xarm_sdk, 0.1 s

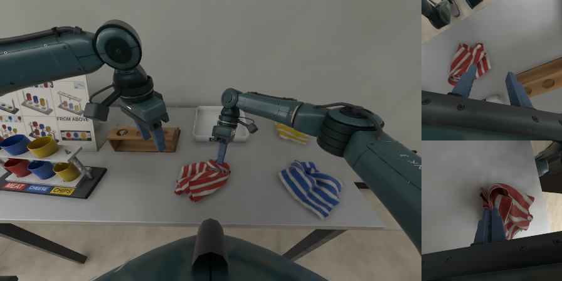R 472 -35 51, -50 18 -85, -79 30 53, 3. L 401 143 209, 0 0 -100, 64 77 0, 52. Base. Head 0 43. Camera 112 0 478, 73 0 -68, 0 -100 0
right.set_servo_cartesian([472.0, -34.8, 50.9, 147.8, -0.3, -110.5])
right.set_gripper_position(21)
left.set_servo_cartesian([401.0, 143.0, 208.7, 180.0, 0.2, 140.1])
left.set_gripper_position(401)
base.move(0.0, 0.0, 0.0)
head.move(-0.1, 43.0)

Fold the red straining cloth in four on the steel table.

right.set_servo_cartesian([474.4, -36.3, 76.9, 152.4, -0.1, -110.9])
right.set_gripper_position(38)
left.set_servo_cartesian([400.8, 143.0, 208.5, 179.9, 0.3, 140.0])
